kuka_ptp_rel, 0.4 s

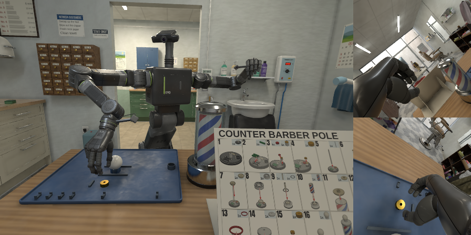R joints 99 73 -122 101 -135 57 -91, 473 -474 77, 1 0 -100, 77 -64 1, 42, tips 15 19 124, 23 75 125, 6 75 125, -10 40 66, -22 39 60. L joints 47 84 -23 113 134 -39 -41, 442 267 427, 48 -51 -71, -39 60 -69, 16, tips 15 -31 124, 21 -62 125, 4 -62 126, -12 -62 122, -28 -65 109. Torso joints 314. Base. Camera 1103 -502 397, -87 45 -22, 45 89 2

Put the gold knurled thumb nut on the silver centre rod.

R: PTP_REL {A1 -1.67, A2 -0.96, A3 -0.23, A4 -1.25, A5 -1.00, A6 -1.40, A7 1.36}
R: GRIP(42.0)
L: PTP_REL {A1 0.04, A2 -0.04, A3 -0.02, A4 0.00, A5 -0.07, A6 -0.02, A7 0.06}
